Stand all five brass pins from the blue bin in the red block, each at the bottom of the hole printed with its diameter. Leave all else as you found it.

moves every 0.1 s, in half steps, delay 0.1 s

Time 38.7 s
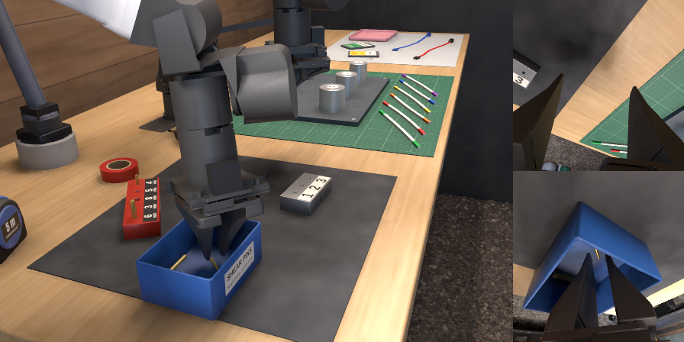C524 R484582371508597477592501538016 L502561449497600504504496600075

hold
hold
R496520498497500505500
R495526497
R495530497498500508500
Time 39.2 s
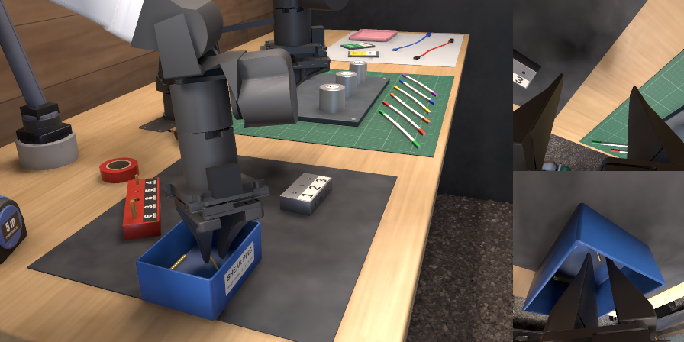C524 R484584370507597477592503538016 L502561449497600504504496600075

R494532499498500508500
R493536501498500508500
R492538498500500509484
R492540498
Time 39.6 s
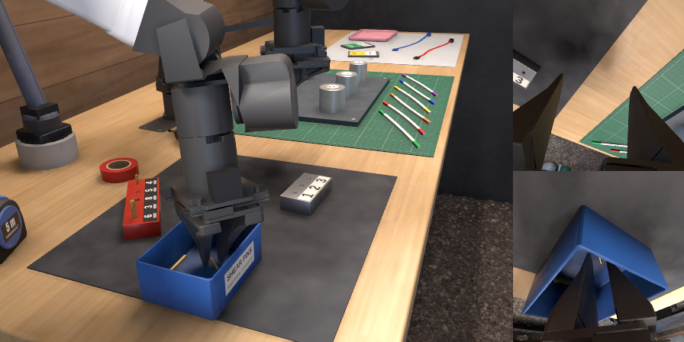C524 R484584370506597477592503538016 L502561449497600504504496600075

hold
hold
hold
hold
R496492500502498505509
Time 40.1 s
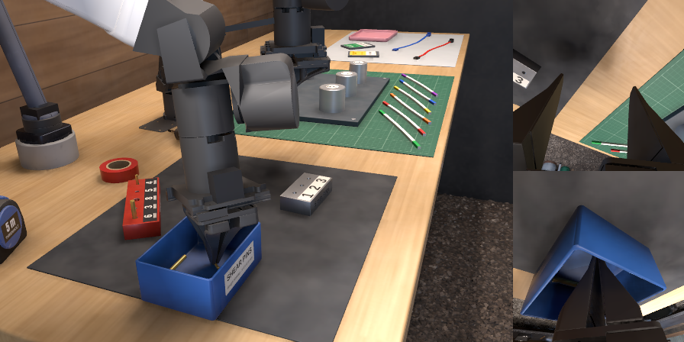C524 R484584371507597477592503538002 L502561449497600504504496600075

R497446501505494503509
R494418508515480505509
R485412517524466510509
R463428533525452512509
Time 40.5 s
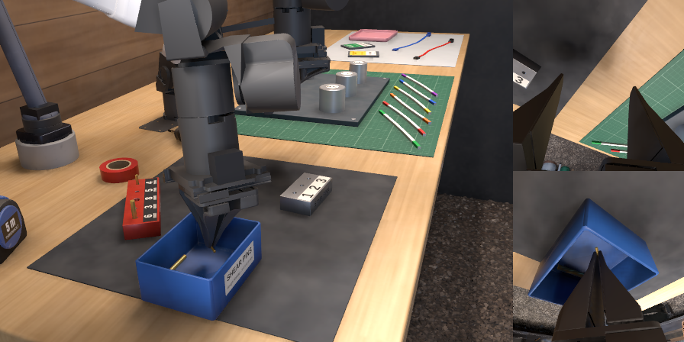C524 R483576371505598482590504544002 L502561449497600504504496600075

R441458551522442513509
R427482557519438516509
R423488564518436518509
R421486568515434519509
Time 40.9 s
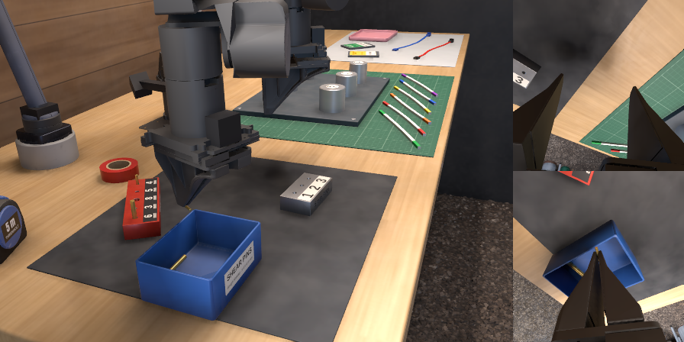C524 R473568379498600497568503573002 L502561449497600504504496600075

R420488565513434520509
R422494562510436521509
R426508555506438523509
R429532554504438529509
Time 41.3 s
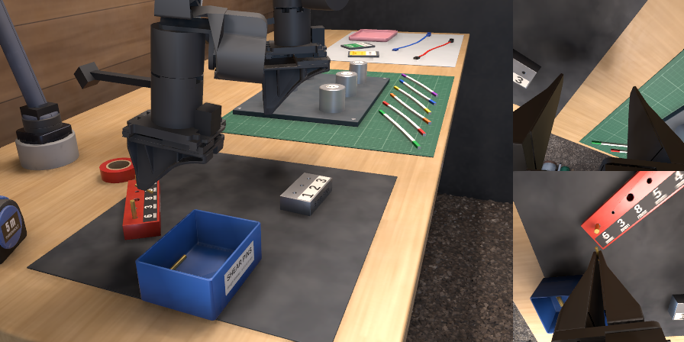C524 R459568391484599501530504595002 L502561449497600504504496600075

R435548550501440530509
R446548540500450527509
R461542525499466520509
R476528513496480512509
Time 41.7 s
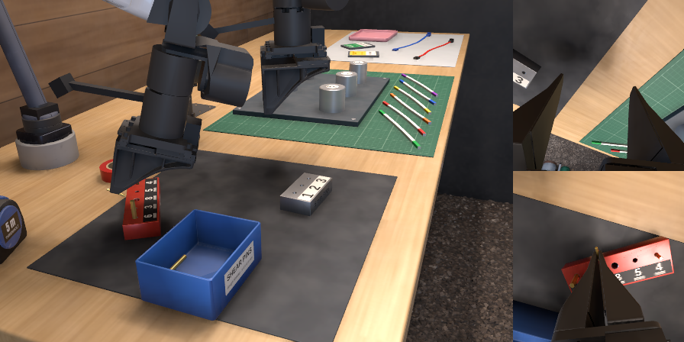C524 R447575400469595494491504600002 L502561449497600504504496600075

R489518504497490505509
R497512501498496504509
R498512499498498504509
R499510497498498504509
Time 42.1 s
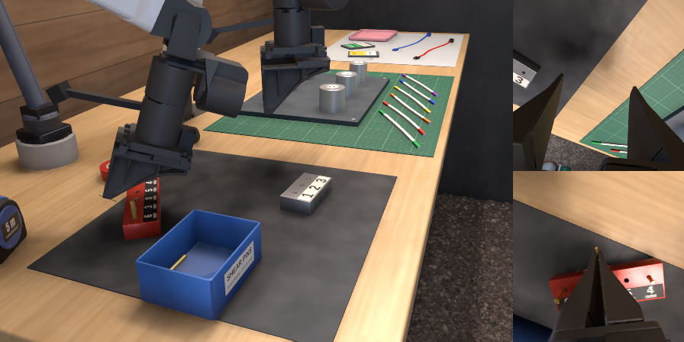C524 R445577402465593491483503599002 L502561449497600504504496600075

R498508499497496501509
R498508499497496501509
R499508497499498502509
R498506499499498502509
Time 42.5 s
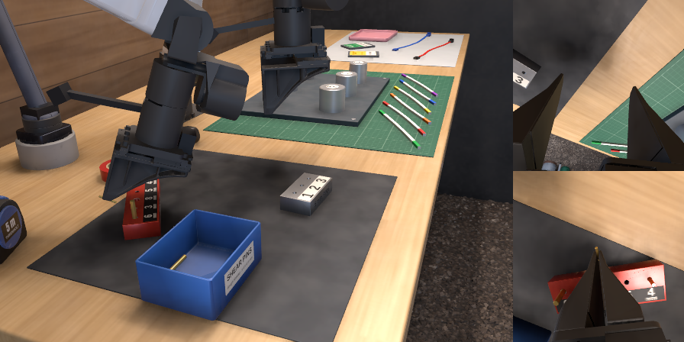C524 R444577402465593490483504598002 L502561449497600504504496600075

R500508500499498502509
R508510497497500505509
R519510498496500507509
R529510501496500503509
R529506501499500497509
R522500500499500497509
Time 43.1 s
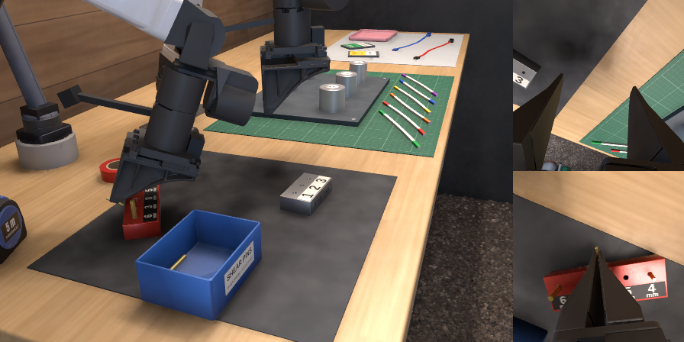C524 R447579403463592490483504598002 L502561449497600504504496600075

R524496501500500496509
R527494500502500487509
R527494500502500479509
R528496503502500470500
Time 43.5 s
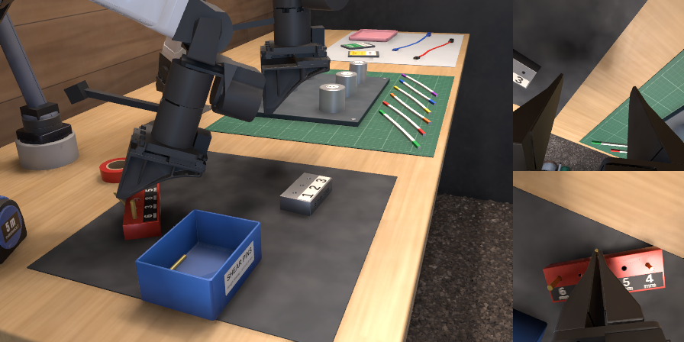C524 R449577403463592490483504598003 L502561449497600504504496600075

R525492504505500462500
R521490502505502458509
R519488503506500456500
R515490501504500455500
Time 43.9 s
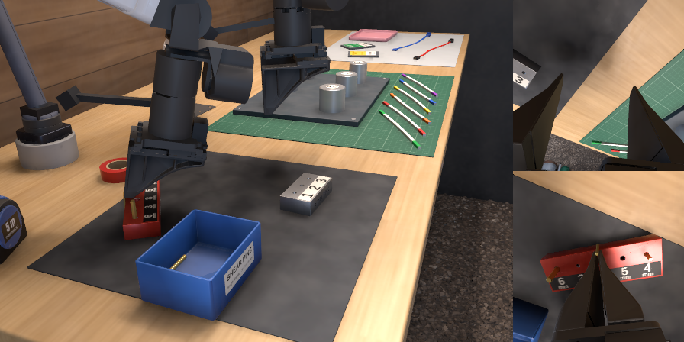C524 R452577404480598493484504599003 L502561449497600504504496600075

R511490501504500455500
R509490500505500453500
R506490501506500456500
R506492501504500470500
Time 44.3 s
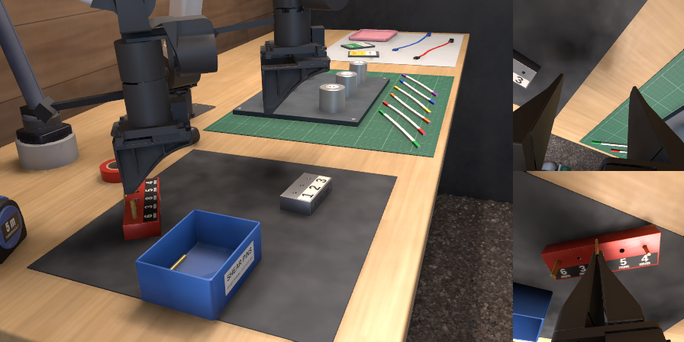C524 R453576404507600498485503599003 L502561449497600504504496600075

R504494500501500485500
hold
hold
R500486496501500489490
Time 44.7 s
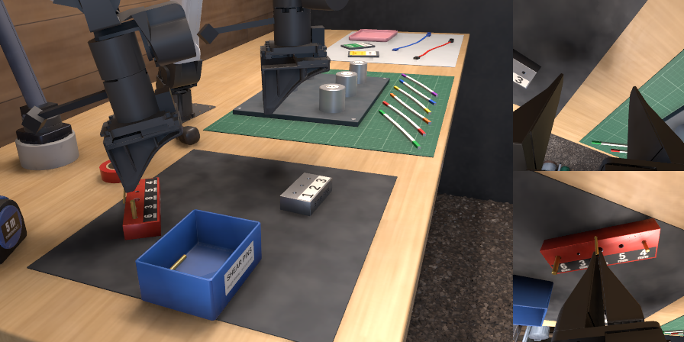C524 R453576404518598500485503599003 L502561449497600504504497600075

R499478488503500481500
R503476481504500479500
R511480474504500479500
R518490473505500480500
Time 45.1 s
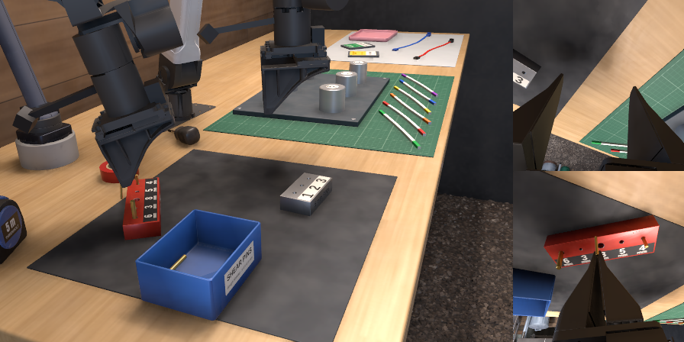C524 R453572401527596502486502599002 L502561449497600504504497600075

R521496479504500482500
R526502488
R527506495
R521508499
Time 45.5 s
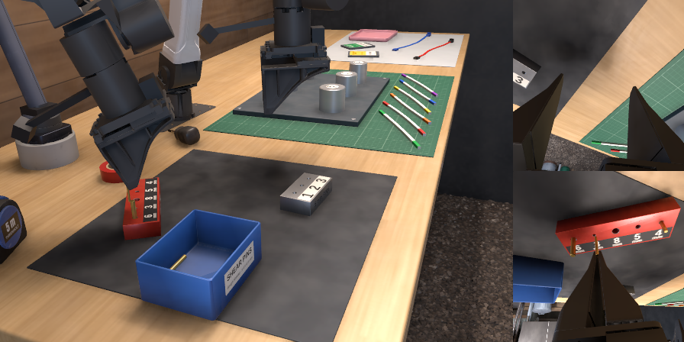C524 R457572398536593503486502599002 L502561449497600504504497600075

hold
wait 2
R513496500
R515494501503498495500
hold
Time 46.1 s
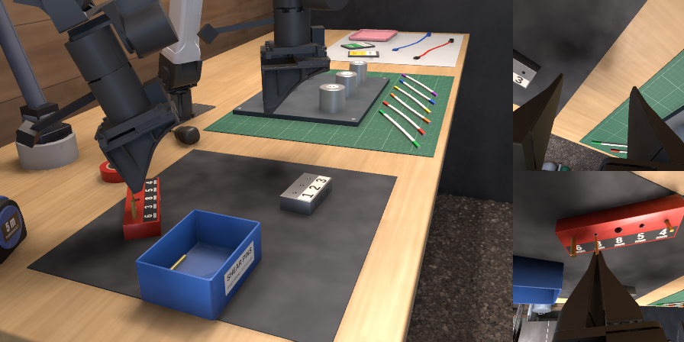C524 R458573398535594503486502599002 L502561449497600504504497600075

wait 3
R513494502
hold
hold
R513492500501500494500
hold
hold
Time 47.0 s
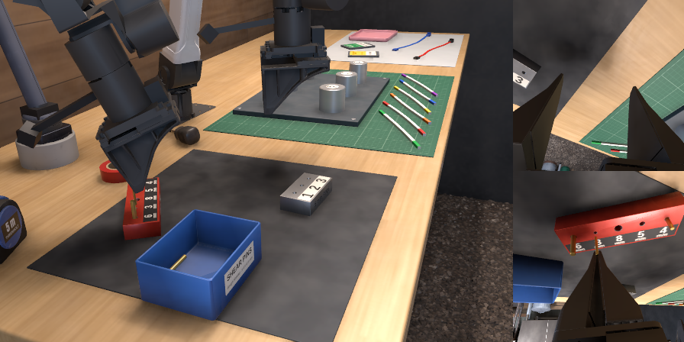C524 R458573398536593503486502599002 L502561449497600504504497600075

hold
R506504501500500500500
R503514499500500504500
R501520498499500506500
R500518500499500506500
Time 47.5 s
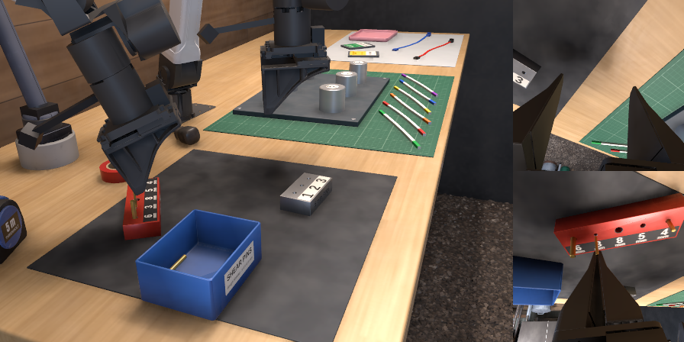C524 R458575398534594503486502599002 L502561449497600504504497600075

R503512499500500504500
hold
hold
hold
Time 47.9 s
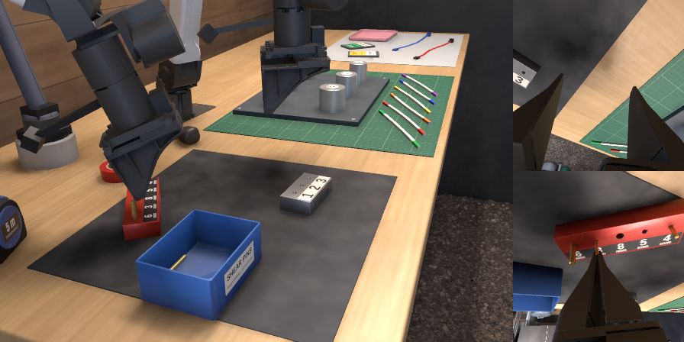C524 R458576398532595503486502599002 L502561449497600504504497600075

R496514498500500504508
R493524496
R493528496500500504500
R492526498
hold
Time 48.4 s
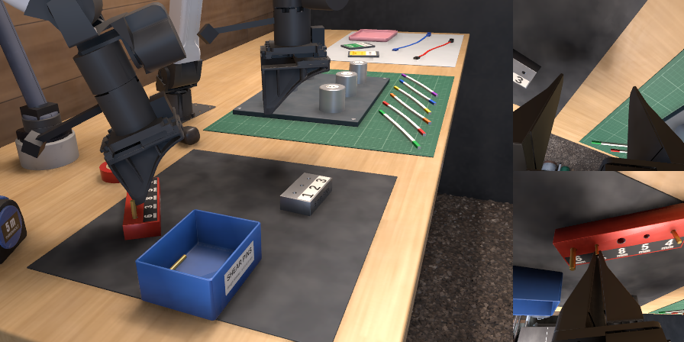C524 R458578398532595503486502599002 L502561449497600504504497600075

hold
R493516496500500504510
hold
hold
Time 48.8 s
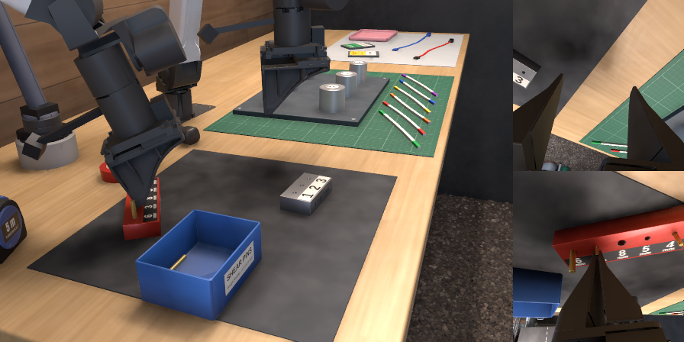C524 R458579398532595503486502599012 L502561449497600504504497600075

R492516498
hold
hold
hold
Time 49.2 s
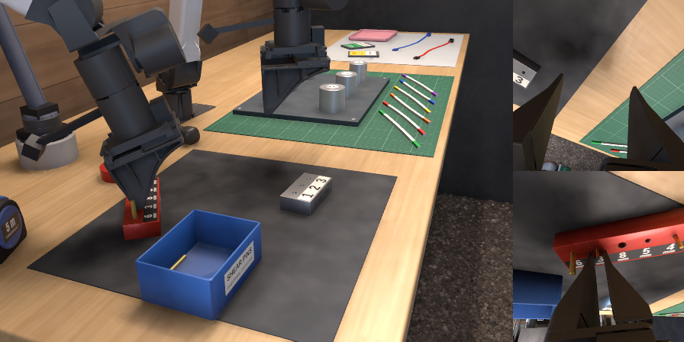C524 R457579398531595503486502599012 L502561449497600504504497600075

hold
R500466500503500495500
R506422496504502487500
R518412478500514491500
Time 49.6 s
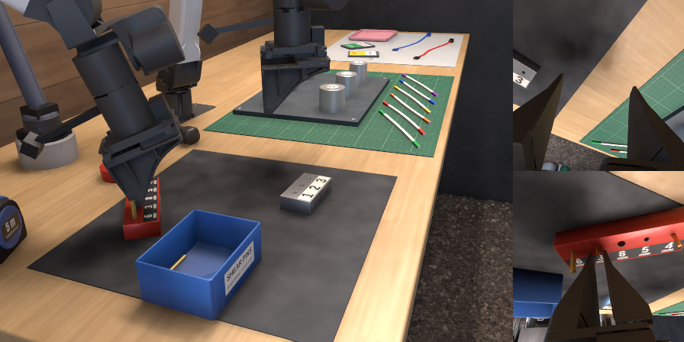C524 R457574397533594504486501599012 L502561449497600504504497600075

R531434455496526503534
R537468443497534514500
R536498437498536521500
R532512436500538527500
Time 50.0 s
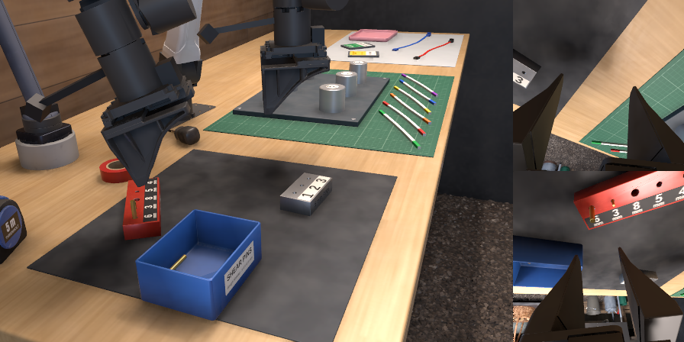C524 R463566390530595497503502600046 L502561449497600504504497600075

R530512435502538528500
R535510435505538527500
R533510438505536525500
R533512438507536526500
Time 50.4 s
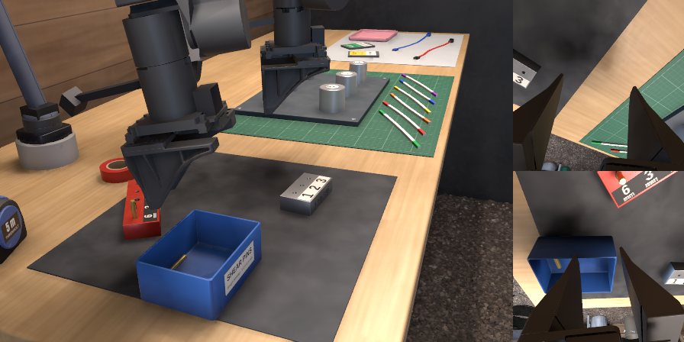C524 R470567378512599494526502596046 L502561449497600504504497600075

R527512442508536524500
R514512462507524517500
R504508484504512509500
hold
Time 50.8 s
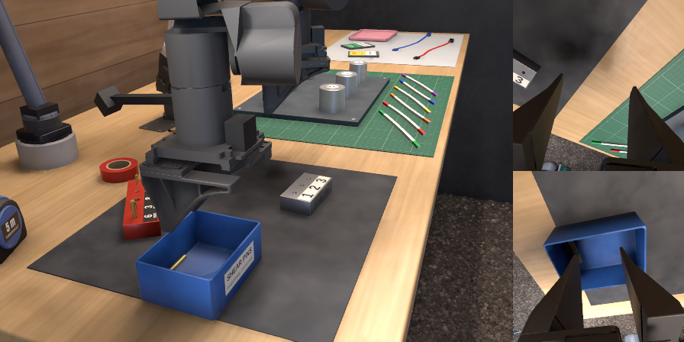C524 R475568369499600496543504590046 L502561449497600504504497600075

R502506501
R501512503
R497536505503502504500
R496562509504500506500
R491564509503500504500
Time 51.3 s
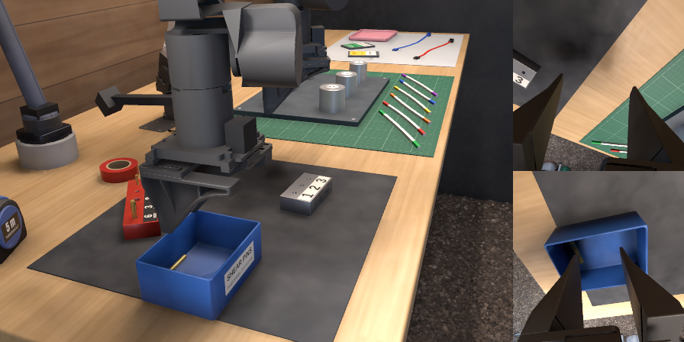C524 R476570369500600496543504590046 L502561449497600504504497600075

R494548508501500498500
R493536510
R496518509
R498504508
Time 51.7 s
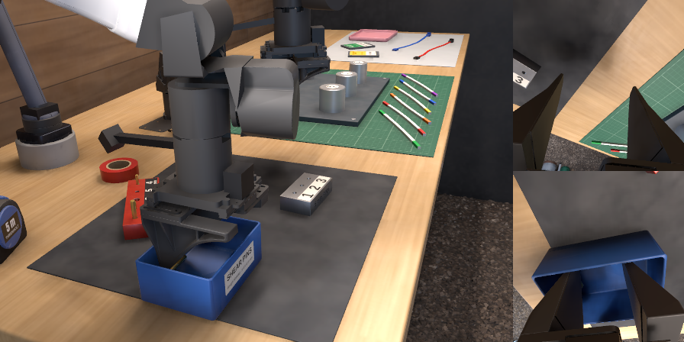C524 R474581370498600496543504590046 L502561449497600504504497600075

hold
hold
hold
R495508511504500502500
R490522515505500507500
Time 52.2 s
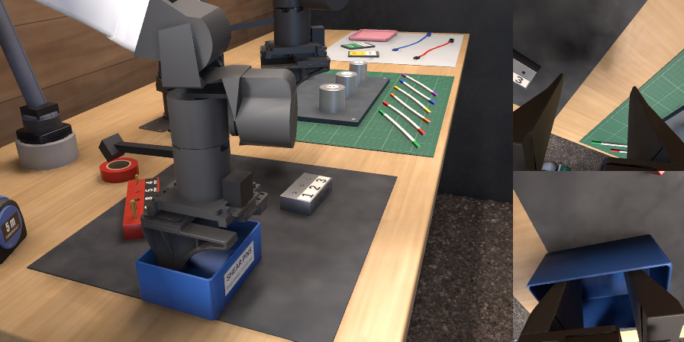C524 R474583370498600497543504590046 L502561449497600504504497600075

R487528516506500510500
R487534513505500512500
R487536513505500512500
R487536513505502512460
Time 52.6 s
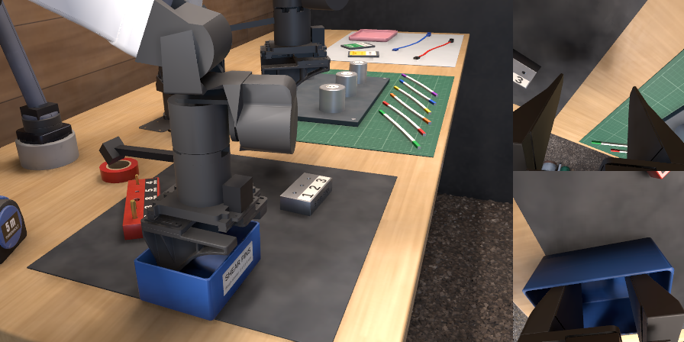C524 R473584370497600497543504590046 L502561449497600504504497600075

R485536513505502512460
R485536513505500512466
hold
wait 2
R494514504503500508500
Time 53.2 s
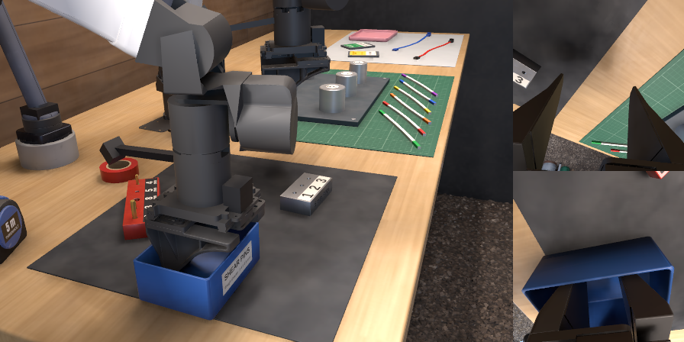C524 R473584370497600497544504590034 L502561449497600504504497600075

R502496496502498505500
R513496493501498503500
R520506492
R521510490
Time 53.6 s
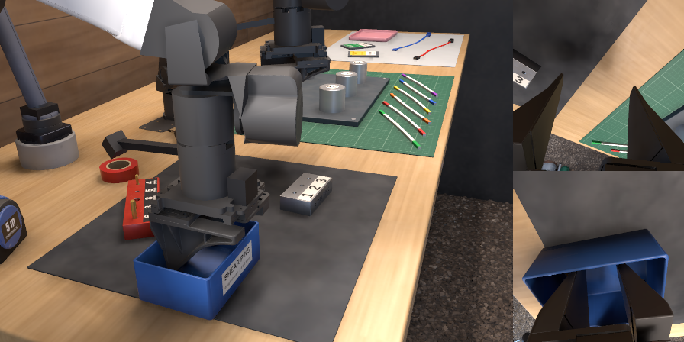C524 R475582369497600497543504590034 L502561449497600504504497600075

R519504489
R514508489
R505518494
R497524496
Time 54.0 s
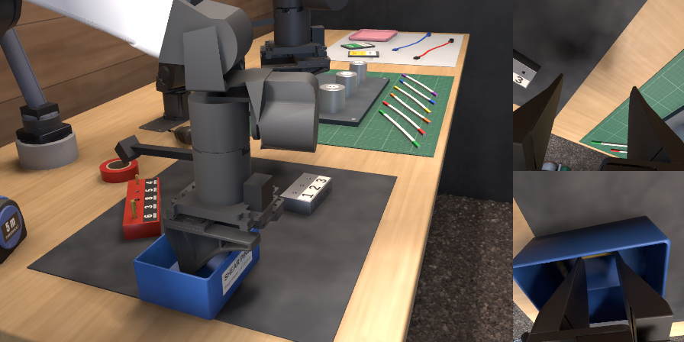C524 R478584368497600497543504590034 L502561449497600504504497600075

R497522496501500503510
R496520498501500503509
R496520498
hold
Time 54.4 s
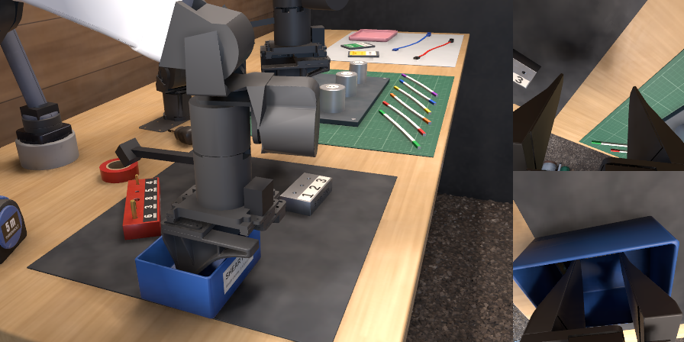C524 R478584368497600497543504590043 L502561449497600504504497600075

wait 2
R498472499500500500500
R501428498499496497500
R504412496497480492500
R507420495495462484472
R505440498496448480500
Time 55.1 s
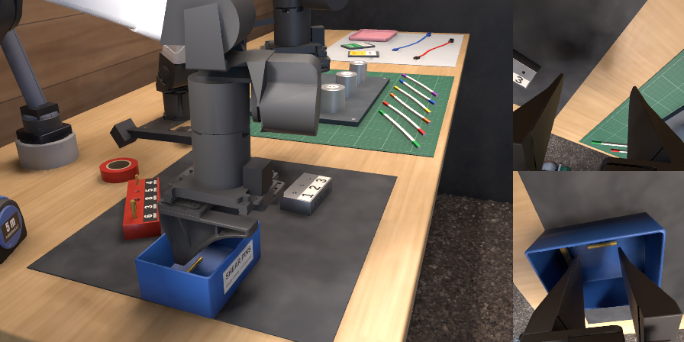C524 R478577368496600497539504592043 L502561449497600504504497600075

R504458504499440479500
R500476504501436480500
R498486504503436481500
R498490499503436481500
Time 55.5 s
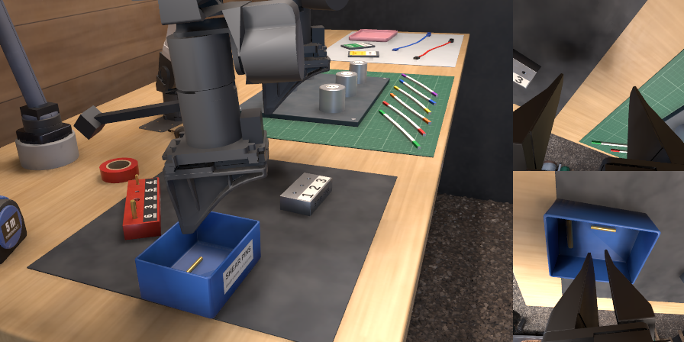C524 R478569367509600497502502600015 L502561449497600504504497600075

R500490496504438482500
R499490497507438481500
R500488496509438482500
R496488496511438483500
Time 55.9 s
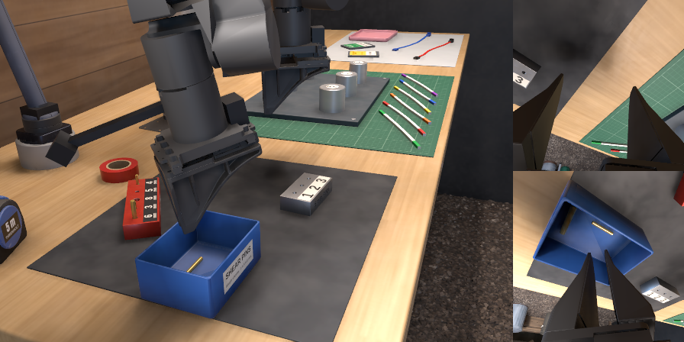C524 R478569367518598507460501592015 L502561449497600504504497600075

R494490495513438487500
R496498494515438487500
R501502494516440490500
R500504496514452494500
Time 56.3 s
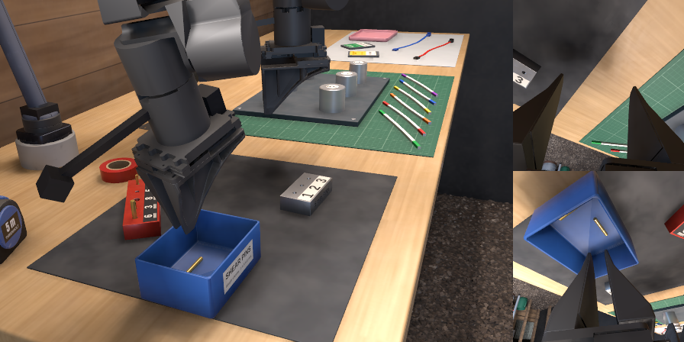C524 R477569365519595525422499562015 L502561449497600504504497600075

R499504497513466497500
R499506497509480500500
hold
hold
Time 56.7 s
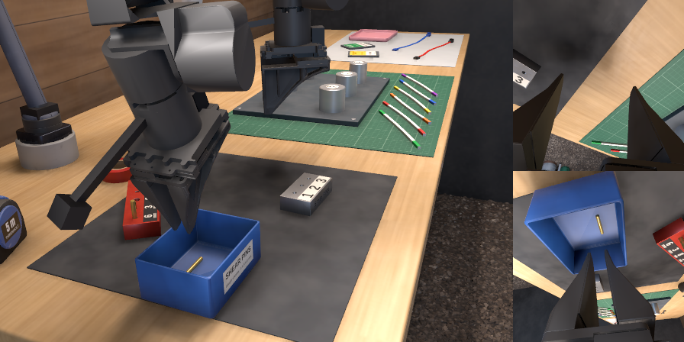C524 R477569365515593534411498545015 L502561449497600504504497600075

hold
R501520512493500501500
R500538522486500502500
R496560518487500504500
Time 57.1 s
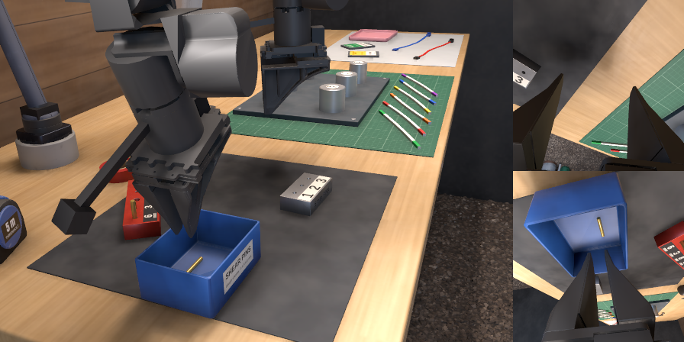C524 R477572366515594532410499544015 L502561449497600504504497600075

R496562512496500504500
R500552504499500502500
R499544502
R495534502
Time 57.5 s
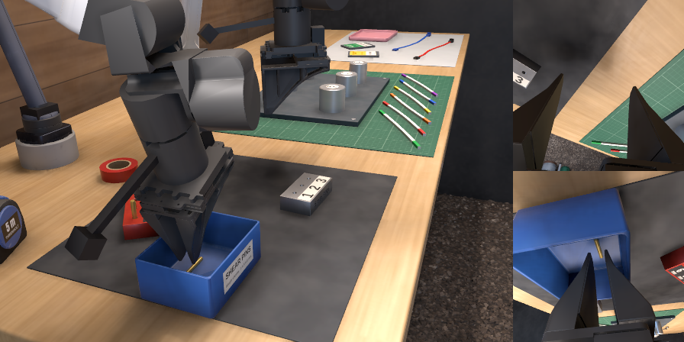C524 R477581368514595528410500544015 L502561449497600504504497600075

hold
hold
hold
R500520504503500504500
R501524507
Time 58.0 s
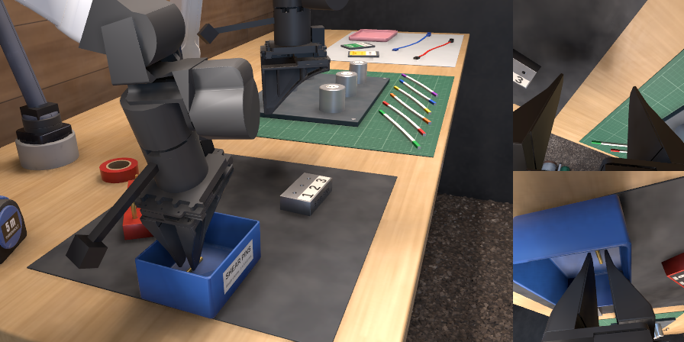C524 R477582368513595528410500544015 L502561449497600504504497600075

R501528507504500504500
R499528506504500504500
R498532508504500506500
R496536507504500506485
hold
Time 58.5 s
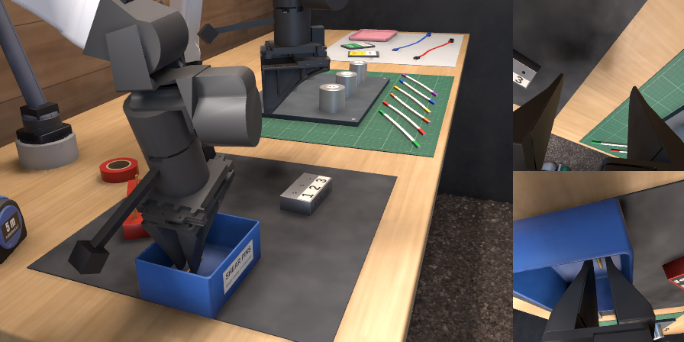C524 R477584368512595529410498544015 L502561449497600504504497600075

hold
hold
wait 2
R501490503501502503509
R504442502496506500509
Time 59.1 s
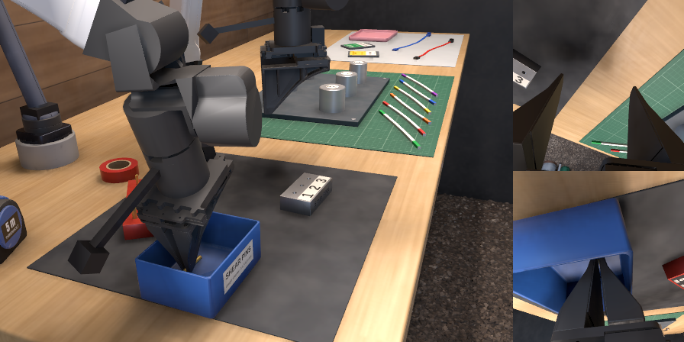C524 R476583368512595529410498545004 L502561449497600504504497600075

R500402504484516501509
R493382514473528505509
R471400535470538507509
R451436554470542512509
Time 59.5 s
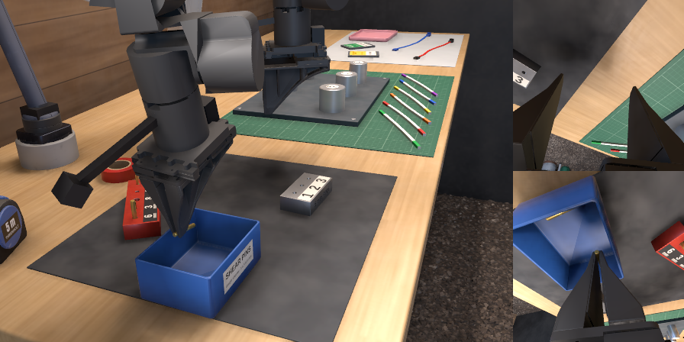C524 R474570370509598517418498557004 L502561449497600504504497600075

R436466562474544516509
R430480564476546521509
R430488564476546526509
R434496565477544529509
